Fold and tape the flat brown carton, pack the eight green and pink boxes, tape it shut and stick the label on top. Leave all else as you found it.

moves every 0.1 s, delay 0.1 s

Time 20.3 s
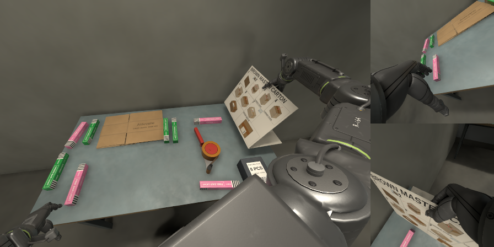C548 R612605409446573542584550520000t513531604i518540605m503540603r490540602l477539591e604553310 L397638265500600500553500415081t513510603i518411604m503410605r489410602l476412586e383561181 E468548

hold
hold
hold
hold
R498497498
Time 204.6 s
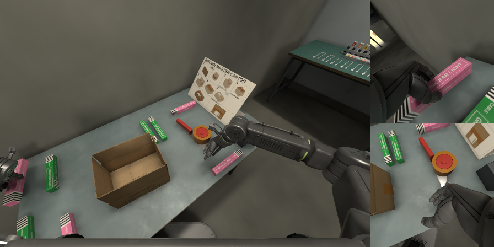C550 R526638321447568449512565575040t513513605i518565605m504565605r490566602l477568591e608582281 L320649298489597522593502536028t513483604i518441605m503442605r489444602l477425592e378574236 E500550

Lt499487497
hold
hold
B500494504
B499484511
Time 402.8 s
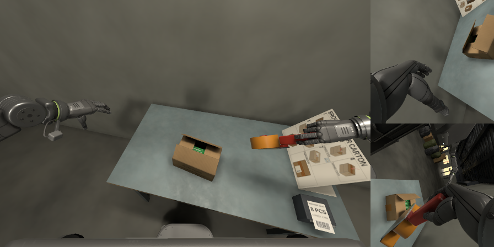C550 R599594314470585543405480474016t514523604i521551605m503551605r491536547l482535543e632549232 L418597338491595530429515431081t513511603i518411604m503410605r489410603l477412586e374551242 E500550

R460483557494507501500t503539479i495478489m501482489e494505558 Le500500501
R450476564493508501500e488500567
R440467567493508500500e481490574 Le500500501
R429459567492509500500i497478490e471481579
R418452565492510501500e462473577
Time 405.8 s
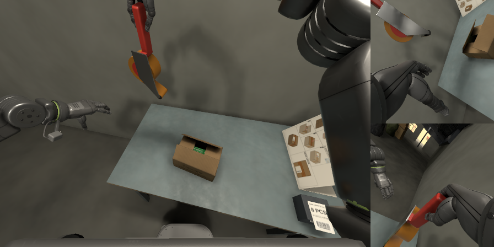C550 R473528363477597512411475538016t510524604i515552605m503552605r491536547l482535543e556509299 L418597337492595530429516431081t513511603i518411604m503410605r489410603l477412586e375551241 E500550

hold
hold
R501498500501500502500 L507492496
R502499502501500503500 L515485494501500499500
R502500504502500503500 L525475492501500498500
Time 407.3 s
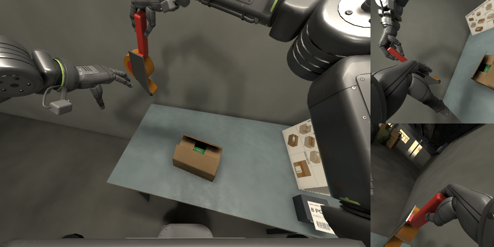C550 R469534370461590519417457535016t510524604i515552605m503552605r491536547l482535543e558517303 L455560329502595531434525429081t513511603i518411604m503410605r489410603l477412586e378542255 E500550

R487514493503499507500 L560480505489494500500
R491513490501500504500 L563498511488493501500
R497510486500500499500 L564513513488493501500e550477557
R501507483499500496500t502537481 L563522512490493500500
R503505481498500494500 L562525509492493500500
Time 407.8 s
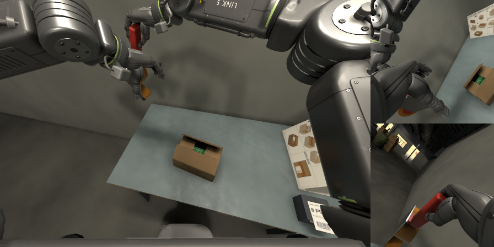C550 R464540367457588520419452534016t510524604i515552605m503552605r491536547l482535543e560519304 L481556332499599515441511420081t513511603i518411604m503410605r489410603l477412585e394528281 E500550

R505502483497500493500 L562526507494493500500
R507500487497500493500 L563525506495493499500
R511497492497500493500 L564524505496494499500e561497532
R513496495497500493500 L565523505497494498500e563490524
R514494497498500494500 L565522504498494498500e565491519
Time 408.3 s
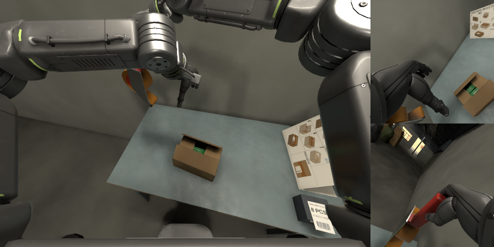C550 R466542362467593516414463536016t509524604i515552605m503552605r491536547l482535543e560514302 L508567336498600505450503414081t513511603i518411604m503410605r489410603l477412585e420525299 E500550

R514494497498500494500 L564520502499494498500e564498516
R512494498499501495500 L560517501499494498500e562506513
R509495498499500496500 L553515500500495498500e555509509
R507495498499500497500 L543512500500496498500e544509505
R505496499499500497500 L532508500501497498500
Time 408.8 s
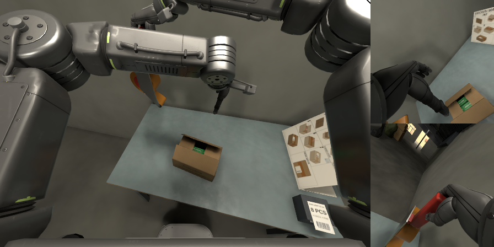C550 R471541362475596513412472537016t509524604i515552605m503552605r491536547l482535543e560511300 L534575337500600502458501409081t513511603i518411604m503410605r489410603l477412585e446524306 E500550

R503496499 L518505500
L508502499
L501500498
L499499498500500500500
hold
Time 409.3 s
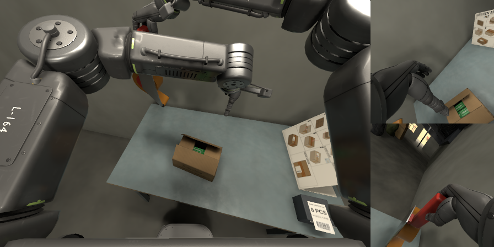C550 R473540362477597512411474538016t509524604i515552605m503553605r491536547l482535543e559511300 L541577337501600502460503408081t513511603i518411604m503410605r489410603l477412585e456525306 E500550

hold
hold
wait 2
R499498498t504537481i502479491
hold
hold
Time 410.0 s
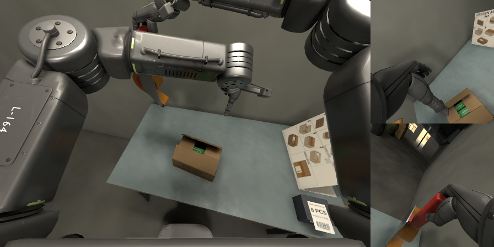C550 R473540362477597512411474538016t509524604i513552605m503552605r491536547l482535543e559511300 L541577337501600502460502408081t513511603i518411604m503410605r489410603l477412585e456525306 E500550

hold
Ri503478490
R500500498 L500501498
R499504497i501480491e497506501 L500505498e500507500
R499509497t505537481i498484493e497511500 L500510498e500512500
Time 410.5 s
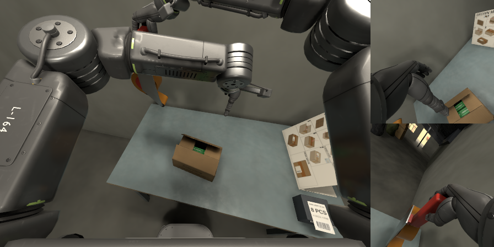C550 R472541362477597512411474538016t508523604i520550605m504553605r491536547l482535543e559511300 L541577337501600502460502408081t513511603i518411604m503410605r489410603l477412585e456525306 E500550

R500513498e497517501 L500514498e500517500
R500517498t507538481i496486493e498522501 L500518499e500521500
R500521498e498526502 L500523499e500525501
R500526498t508538481m500479488e499528502 L500527499e500528501
R500530498t509538481i497484493e500529502 L500531498e500530502
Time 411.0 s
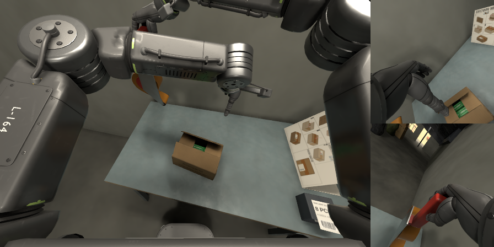C550 R472541362477597512411474538016t507524604i520551605m504553605r491536547l482535543e559509300 L541577337501600502460502408081t513511603i518411604m503410605r489410603l477412585e456524306 E500550

R500528498e499529502 L499529498e500529501
R500526498e499529502 L499527498e500529501
R500523498e498528502 L499525498e500527501
R500523497e499527502 L500525498e500527501
R500522497e499527501 L500523498e500526500
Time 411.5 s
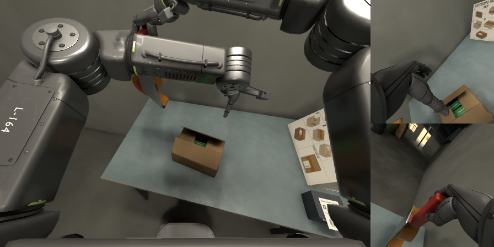C550 R472542362477597512411474538016t509524604i520551605m504553605r491536547l482535543e559510300 L541579337501600502460502408081t513511603i518411604m503410605r489410603l477412585e456525306 E500550

R501523498e498528501 L500524498e500527500
R501524498e498529501 L500525498e500528500
R500525498t508538480i497482492e498530502 L500526499e500529500
R500526498e498530502 L500527499e500529501
R500526498e498530502 L500527499e500529501
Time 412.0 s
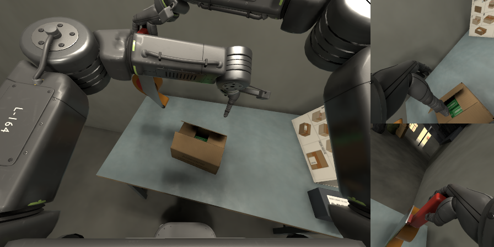C550 R472542362477597512411474538016t510523604i521551605m504553605r491536547l482535543e559510300 L541578337501600502460502408081t513511603i518411604m503410605r489410603l477412585e456525307 E500550

R500527498e499530502 L500528498e500529501
R500525498e498529502 L500526498e500528501
R500523498t509538480e498528501 L500524498e500527500
R500523498e498528501 L499524498e500527500
R500524497e498529501 L499526498e500528501
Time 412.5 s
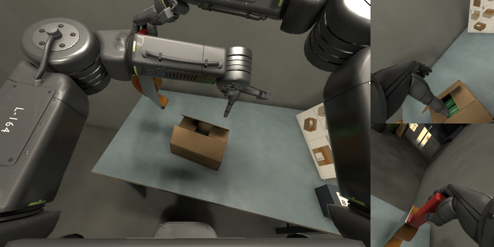C550 R472542362477597512411474538016t511523604i522551605m504553605r491536547l482535543e559510300 L541578337501600502460502408081t513511603i518411604m503410605r489410603l477412585e456525307 E500550

R500525498e499529502 L500527499e500529501
R500524498e499528502 L500525499e500527501
R500523498e499527502 L500524499e500526501
R500522498e498526501 L500523498e500525500
R500523498e498527501 L500524498e500527500
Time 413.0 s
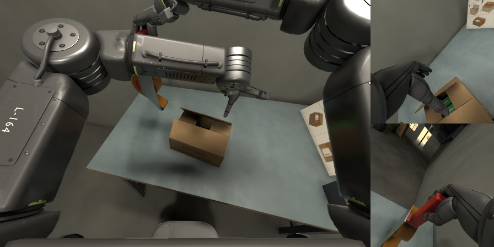C550 R472542362477597512411474538016t512523604i522551605m504552605r491536547l482535543e559510300 L541579337501600502460502408081t513511603i518411604m503410605r489410603l477412585e456525307 E500550

R500524498i494481491m500481489e498528501 L500525498e500528500
R500525498e499529501 L500526499e500528501
R500525498e499529502 L500526499e500528501
R500523498e499528502 L500525499e500527500
R501523498e498528501 L499524498e500527500
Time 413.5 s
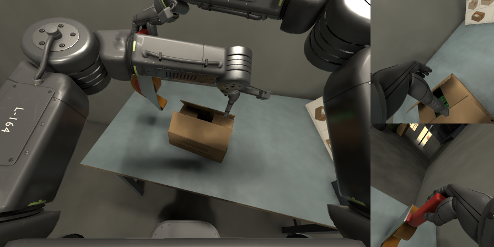C550 R472542362477597512411474538016t512523604i524550605m505552605r491536547l482535543e559510300 L541578337501600502460502408081t513511603i518411604m503410605r489410603l477412585e456525307 E500550

R500522498t508539480i492481491e498528501 L499524498e500527500
R500521498e497528501 L500522498e500526500
R500518498e497526501 L500519499e500524500
R500513498e498520501 L500514499e500518500
R500508498t508539480i492480490e498514501 L500510499e500511501
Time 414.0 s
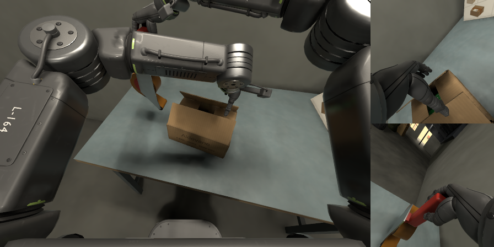C550 R472540362477597512411474538016t513523604i524550605m505552605r491536547l482535543e559510300 L541577337501600502460502408081t513511603i518411604m503410605r489410603l477412585e456524306 E500550

Le500508501
hold
hold
hold
Rt500539479i498479490m500486491 L500509499
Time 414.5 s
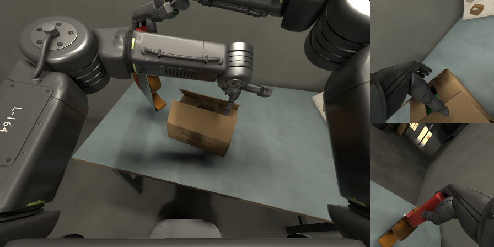C550 R472540362477597512411474538015t520523604i519552605m505548604r491536547l482535543e559511300 L541577337501600502460502408081t513511603i518411604m503410605r489410603l477412585e456526307 E500550

R500500498 L500518499
R501505498t498539479m501487492 L500526499
R502512498501500500500t497538480 L500529498
R503517498 L500530499e503513503
R503520497502500500500t496538480 L500530498
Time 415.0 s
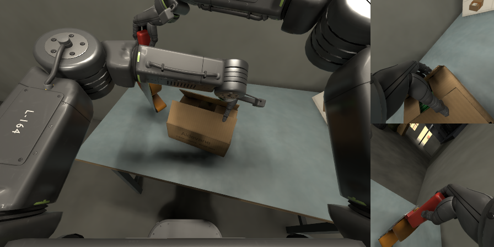C550 R473542362477597512411474538014t520523604i518553605m501547603r491536547l482535543e560511300 L541584338501600502460502408081t513511603i518411604m503410605r489410603l477412585e456530308 E500550

R503520497 L500530498m500501500
R503520497502500499500 L500530499
R503519498t497538480m503485491 L500530499t500497501
R503518499 L500528499
R502511499 L499522499i500501501m500503501
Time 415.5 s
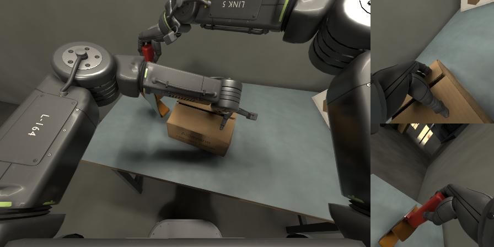C550 R474552362478597514411474537016t515524604i518553605m503551604r491536547l482535543e562513302 L541597338501600503460503408081t512511603i518410604m503409604r489410603l477412585e457535309 E500550

hold
hold
L499509498
Lt501499500
Li500498499m500502502
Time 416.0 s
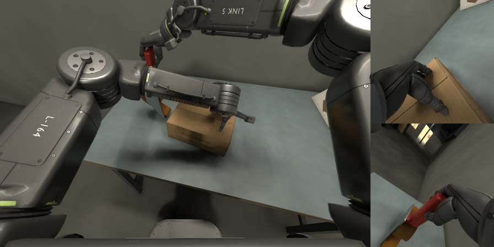C550 R474555362478597514411474537016t512524604i519552605m505553605r491536547l482535543e563514302 L541599338501600503460503408081t512510603i517413605m503410604r489410603l477412585e458537310 E500550

hold
R501498501 Lm500503502
Lt501500500
R501499501
hold
